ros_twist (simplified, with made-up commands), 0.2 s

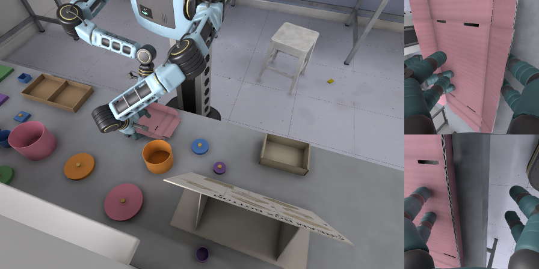R 345 77 -7, 39 8 -92, -90 -17 -39, 95, tips 18 -57 130, 19 54 131, -19 54 131, -19 -57 130. L 459 164 37, -57 -11 -82, 80 15 -58, 61, tips 19 40 131, 19 -38 131, -19 -38 131, -19 40 131. Base. Camera 790 680 781, -47 -32 -82, -56 83 -1

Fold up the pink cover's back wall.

right_twist: {linear: {x: 0.001, y: -0.003, z: -0.009}, angular: {x: 0.00, y: 0.00, z: 0.00}}
right_gripper: {position: 0.081}
right_thumb: {thumb_x: 0.000, thumb_y: 0.005, thumb_z: 0.001}
right_index: {index_x: 0.000, index_y: 0.000, index_z: 0.000}
right_middle: {middle_x: 0.000, middle_y: 0.000, middle_z: 0.000}
right_ring: {ring_x: 0.000, ring_y: 0.007, ring_z: 0.002}
left_twist: {linear: {x: -0.005, y: -0.006, z: 0.010}, angular: {x: 0.00, y: 0.00, z: 0.00}}
left_gripper: {position: 0.060}
left_thumb: {thumb_x: 0.000, thumb_y: 0.000, thumb_z: 0.000}
left_index: {index_x: 0.000, index_y: 0.000, index_z: 0.000}
left_middle: {middle_x: 0.000, middle_y: 0.000, middle_z: 0.000}
left_ring: {ring_x: 0.000, ring_y: -0.006, ring_z: 0.000}
cmd_vel: {linear: {x: 0.000, y: 0.000}, angular: {z: 0.00}}
